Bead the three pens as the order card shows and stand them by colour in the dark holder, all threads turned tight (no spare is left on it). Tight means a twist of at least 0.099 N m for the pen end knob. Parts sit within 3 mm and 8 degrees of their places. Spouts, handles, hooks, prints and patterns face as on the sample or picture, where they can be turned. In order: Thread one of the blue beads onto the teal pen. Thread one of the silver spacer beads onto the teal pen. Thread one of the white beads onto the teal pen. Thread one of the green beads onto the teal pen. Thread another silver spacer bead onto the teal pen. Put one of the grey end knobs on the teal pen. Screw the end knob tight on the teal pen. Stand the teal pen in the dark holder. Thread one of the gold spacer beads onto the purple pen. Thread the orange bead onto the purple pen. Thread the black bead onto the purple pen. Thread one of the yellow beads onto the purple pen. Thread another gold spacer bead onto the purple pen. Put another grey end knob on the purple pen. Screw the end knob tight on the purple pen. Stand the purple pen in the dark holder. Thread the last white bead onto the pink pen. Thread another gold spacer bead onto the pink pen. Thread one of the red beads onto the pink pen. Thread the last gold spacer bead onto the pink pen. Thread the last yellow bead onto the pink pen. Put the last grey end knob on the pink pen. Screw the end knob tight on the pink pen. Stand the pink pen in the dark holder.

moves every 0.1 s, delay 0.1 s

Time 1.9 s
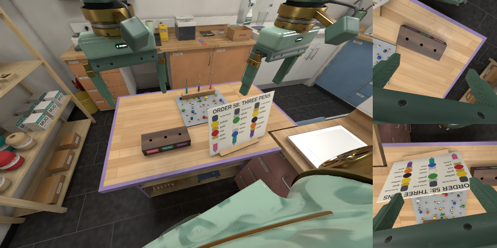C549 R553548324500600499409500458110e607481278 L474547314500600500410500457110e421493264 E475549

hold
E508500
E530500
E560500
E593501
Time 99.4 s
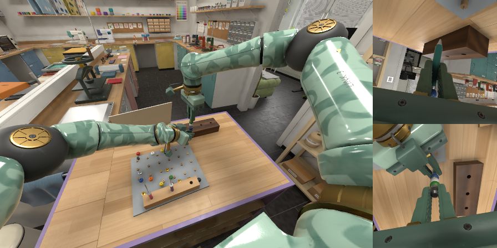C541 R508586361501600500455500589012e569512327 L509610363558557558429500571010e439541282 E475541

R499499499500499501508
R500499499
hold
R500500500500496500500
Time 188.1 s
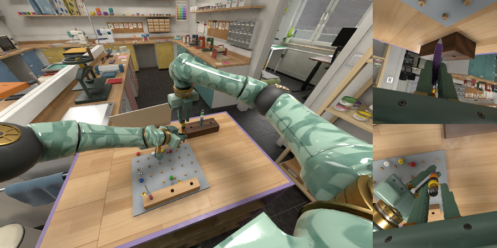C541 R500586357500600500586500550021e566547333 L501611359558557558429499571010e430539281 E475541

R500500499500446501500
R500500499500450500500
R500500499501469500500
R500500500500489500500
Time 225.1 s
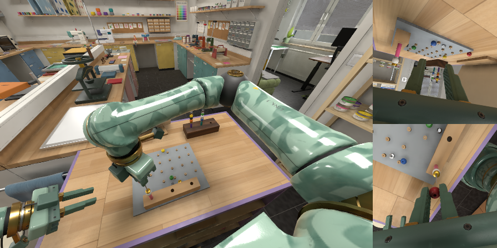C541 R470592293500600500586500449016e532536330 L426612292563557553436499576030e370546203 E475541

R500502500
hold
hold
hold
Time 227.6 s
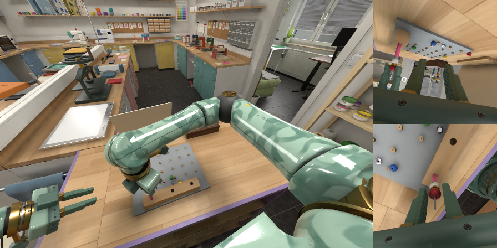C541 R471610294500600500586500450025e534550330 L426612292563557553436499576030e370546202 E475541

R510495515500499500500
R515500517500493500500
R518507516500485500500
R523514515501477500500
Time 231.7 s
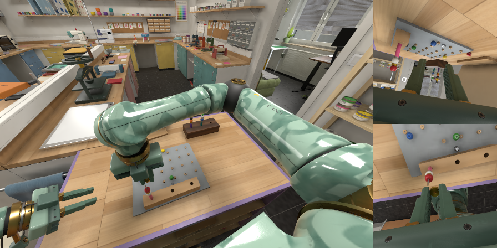C541 R473593294501600500594499533015e535541331 L426612292563557553436499576030e370546203 E475541

R498503498
hold
hold
hold
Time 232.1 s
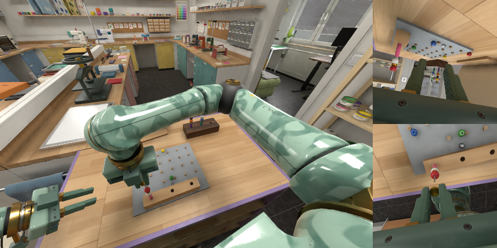C541 R471593292500600500594500533015e532542330 L426612292563557553436499576030e370546202 E475541

R500504503
R500508505
R500511504
R500511501
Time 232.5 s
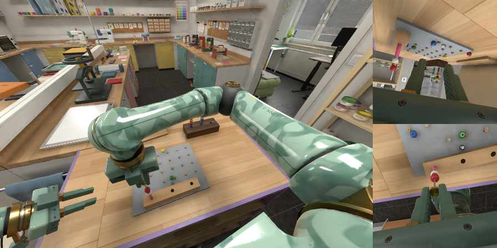C541 R471596294500600500594500533015e533544330 L426612292563557553436499576030e370546202 E475541

R500509499
R501509499
R501513500
R501517501
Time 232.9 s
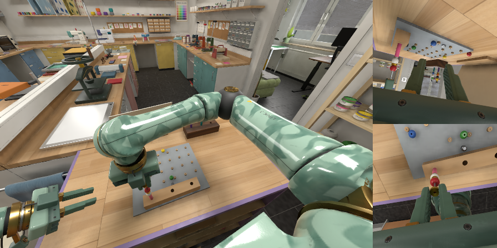C541 R471600294500600500594500533015e533547330 L426612292563557553436499576030e370546202 E475541

R501515500
R500510499
R500505499
hold
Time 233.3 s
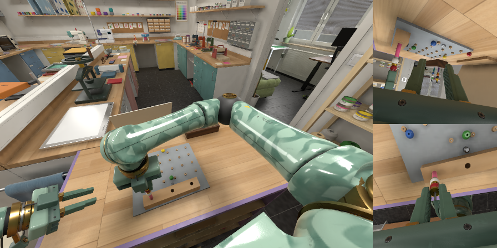C541 R471606294500600500594500533015e534552330 L426612292563557553436499576030e370546202 E475541

hold
hold
R501501500500500500513
hold
hold
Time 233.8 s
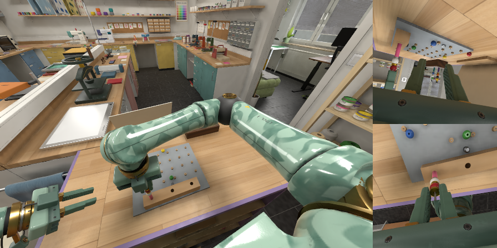C541 R471606294500600500594500533027e534552330 L426612292563557553436499576030e370546202 E475541

hold
R498498505
R495495513
R495497524500499500500
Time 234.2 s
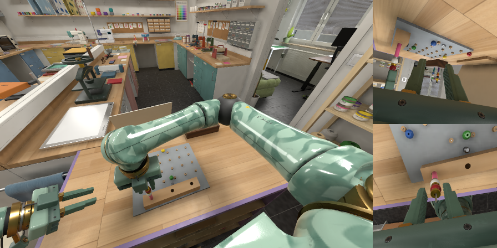C541 R471606295500600500594500534028e534552330 L426612292563557553436499576030e370546202 E475541

R498504535500496500500e512511502
R502512543500495500500
R504517548500494500500
R505518550501493500500
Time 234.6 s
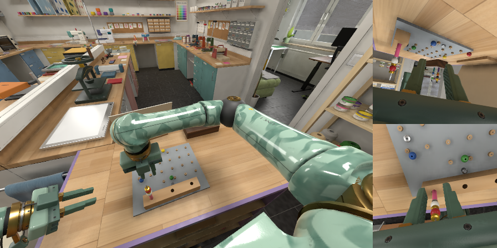C541 R469608309500600499593500538028e538556330 L426612292563557553436499576030e370546202 E475541

R505519550501493500500
R505519550501493500500
R505520550501493500500
R505519548501493501500
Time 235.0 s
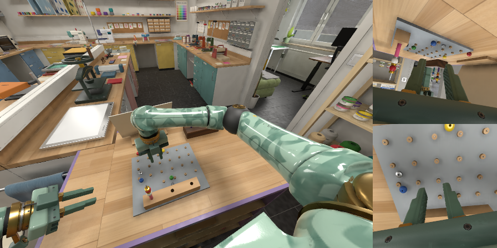C541 R471616330501600499588500547028e543563330 L426612292563557553436499576030e370546202 E475541

R504517546500493501500
R503516537501494500500
R502515522
R501511511501499501500
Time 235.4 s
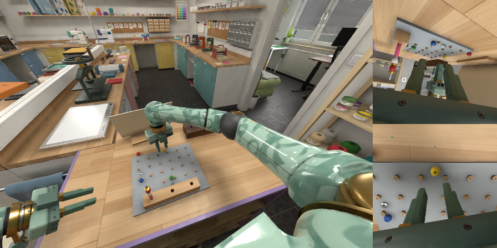C541 R473623350501600499583500556028e541567328 L426612292562557553436499576030e370546202 E475541

R500507503
R499503500
hold
hold
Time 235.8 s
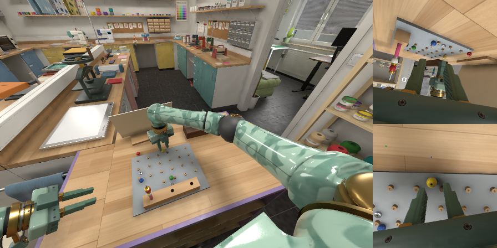C541 R473627352500600499582500557028e541569327 L426612292563557553436499576030e370546202 E475541

hold
hold
R498506500
R496513500
R496516499
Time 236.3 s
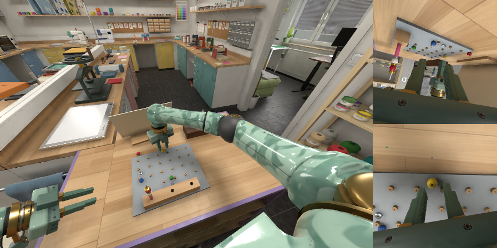C541 R472628353500600500582500557028e540569327 L426612292563557553436499576030e370546202 E475541

R499514500
R500509500
R501504500
hold
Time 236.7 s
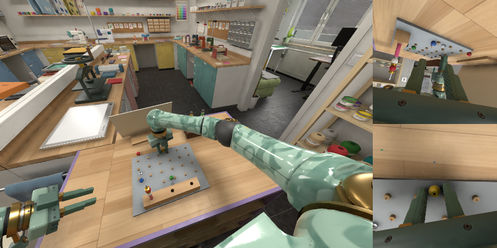C541 R471634353500600500582500557028e538572325 L426612292563557553436499576030e370546202 E475541

hold
hold
R500500499500500500472
hold
hold
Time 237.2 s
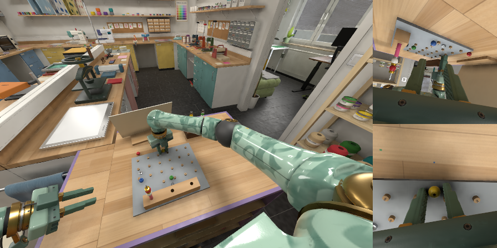C541 R471634353500600500582500557017e538572325 L426612292563557553436499576030e370546202 E475541

hold
R500495499
R500486498
R500479489
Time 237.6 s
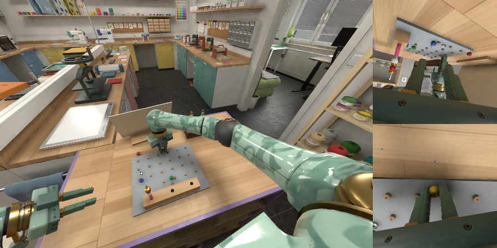C541 R471633352500600500582500557016e538572325 L426612292563557553436499576030e370546202 E475541

R500476476500502500500
R500474465500503499500
R500472458500503499500
R500471455499504500500
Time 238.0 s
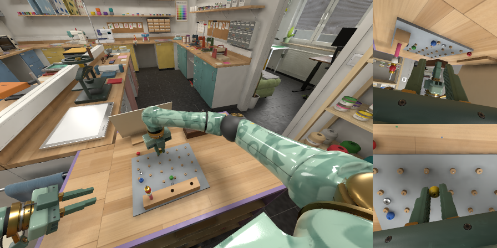C541 R471622341500600501584500554016e542568328 L426612292563557553436499576030e370546202 E475541

R499470454499504500500
R499469454499504499500
R499469453499504499500
R500470454499503500500
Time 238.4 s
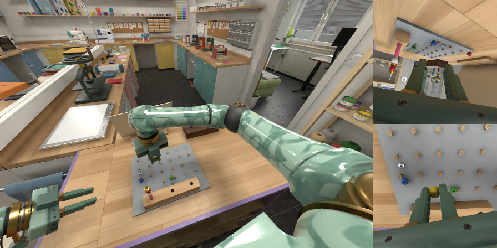C541 R471610321500600501587500549016e543561330 L426612292563557553436499577030e370546202 E475541

R500469453499503500500
R499470454499504499500
R499471455499504499500
R500477463499503500500
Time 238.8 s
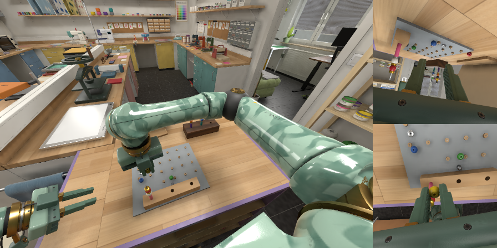C541 R471597302500600500590500544016e538549331 L426612292563557553436499576030e370546202 E475541

R500485474499502500500
R500494485
R500500494
hold
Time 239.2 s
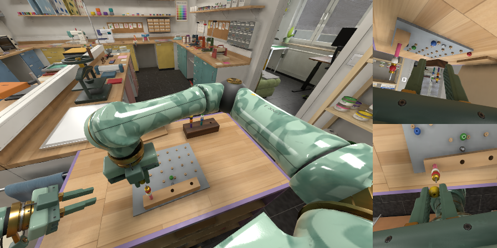C541 R471592293500600500591500542016e533541330 L426612292563557553436499576030e370546202 E475541

hold
hold
hold
R501504501
R503508502
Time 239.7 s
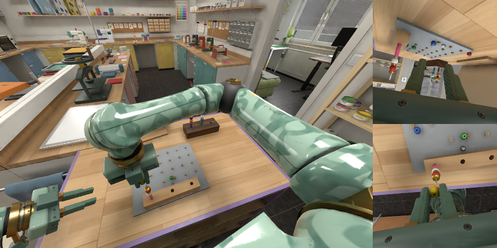C541 R471593293500600500591500542016e533542330 L426612292563557553436499576030e370546202 E475541

R503511501
R501511500
R500509500
R500508500
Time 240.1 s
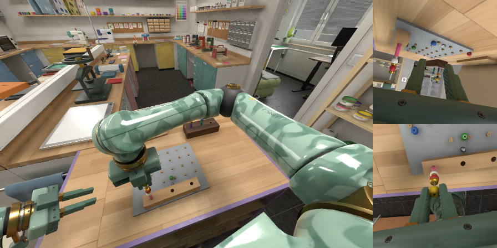C541 R472597293500600499591500542016e534545330 L426612292563557553436499576030e370546202 E475541

R499510500e500512499
R498513501e499514498
R498511501e499511498
R500508500
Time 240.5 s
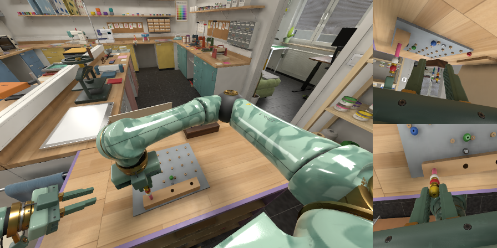C541 R471602294500600499591500542016e534550330 L426612292563557553436499576030e370546202 E475541

R500504499
hold
hold
hold
R501500500500500500510
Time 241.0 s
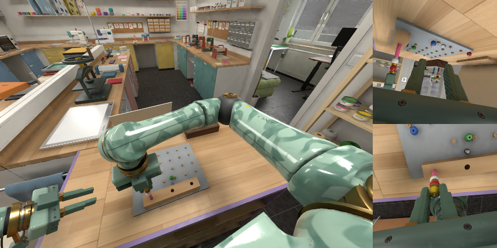C541 R471604293500600499591500542016e534552330 L426612292563557553436499576030e370546202 E475541

hold
hold
hold
R500495500
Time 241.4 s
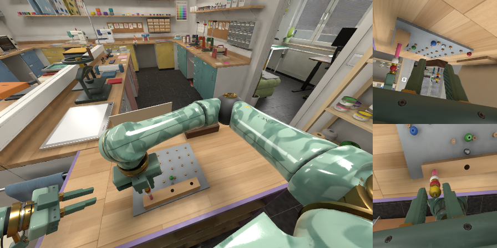C541 R471604293500600499591500542026e534552330 L426612292563557553436499576030e370546202 E475541

R500486500
R501478500500500500497
R502474501
R507481506
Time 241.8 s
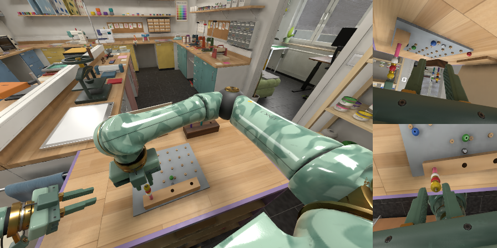C541 R471597294500600500591500542023e534547330 L426612292563557553436499576030e370546202 E475541

R516495514
R522513519 L501500500
R523529521
R523539521e531535501
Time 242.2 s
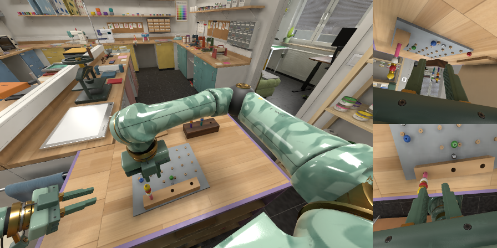C541 R478598300500600499591500542023e541546332 L426612292563557553436499576030e370546202 E475541

R523541520e531538497
R520542517
R515542513501500500500
R510537508
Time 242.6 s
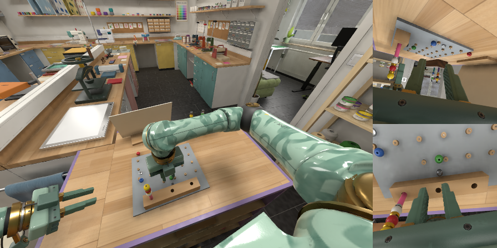C541 R487616308500600499591500542023e554561331 L426612292563557553436499576030e370546202 E475541

R505527504
R501516501
R500508500
hold
